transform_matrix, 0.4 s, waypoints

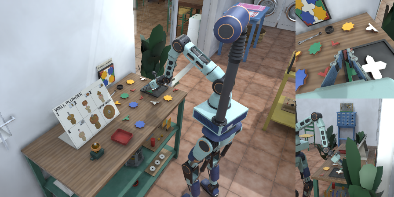R 672 129 39, 73 25 -64, 31 -95 -1, 19. Base. Camera -627 1073 1153, 64 -48 -61, -60 -80 0
matrix: 0.608 0.314 0.729 0.672 0.190 -0.949 0.251 0.129 0.771 -0.014 -0.637 0.039; gripper: 0.019
base: 0.000 0.000 0.000

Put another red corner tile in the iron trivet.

matrix: 0.606 0.323 0.727 0.673 0.195 -0.946 0.257 0.130 0.771 -0.014 -0.637 0.051
